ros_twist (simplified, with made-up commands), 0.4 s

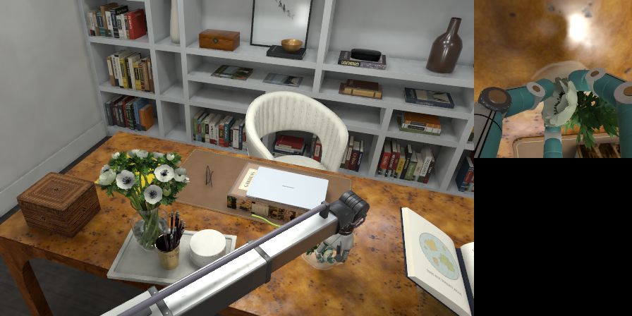R 788 -492 60, 5 12 -99, 44 89 13, 24, tips 0 -8 146, 22 12 146, -24 14 146. Camera -78 -438 978, 80 25 -55, 31 -95 2

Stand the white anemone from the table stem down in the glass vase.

twist: {linear: {x: 0.000, y: 0.000, z: 0.102}, angular: {x: 0.02, y: -0.01, z: 0.00}}
gripper: {position: 0.009}
thumb: {thumb_x: 0.000, thumb_y: -0.004, thumb_z: 0.002}
index: {index_x: 0.006, index_y: 0.003, index_z: 0.003}
middle: {middle_x: -0.005, middle_y: 0.005, middle_z: 0.002}
